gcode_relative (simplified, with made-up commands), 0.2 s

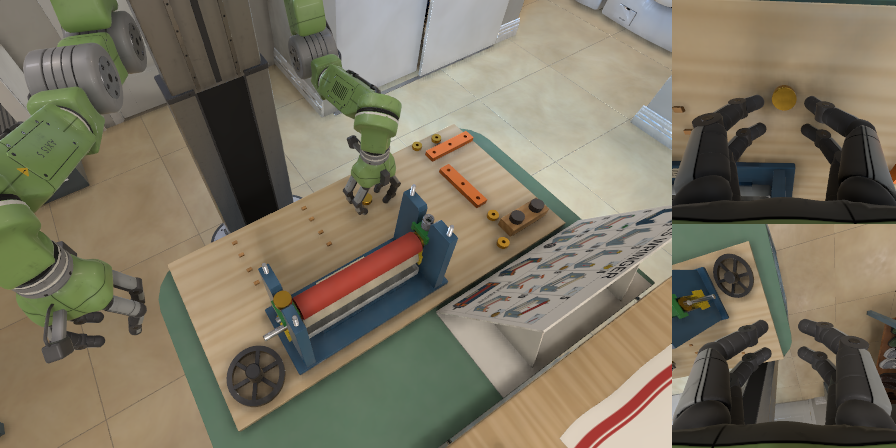R 516 -357 263, 0 1 -100, -20 -98 -1, 33, tips 18 -25 147, 18 24 146, -18 24 147, -18 -24 146. L 393 166 38, 0 0 -100, -1 100 0, 44, tips 19 30 146, 18 -30 146, -18 -29 146, -18 30 146. Base. Camera 851 -181 800, -48 26 -83, 51 86 -3

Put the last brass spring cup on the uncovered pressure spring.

T1 G91 G1 X0.0 Y0.0 Z0.0 A0.0 B0.0 C0.0 S32.4
T2 G91 G1 X0.6 Y0.2 Z-7.4 A0.0 B0.0 C0.0 S42.1
T2 M100 (thumb) 0.0 -1.7 0.0
T2 M100 (index) 0.0 1.3 0.0
T2 M100 (middle) 0.0 1.7 0.0
T2 M100 (ring) 0.0 -1.7 0.0
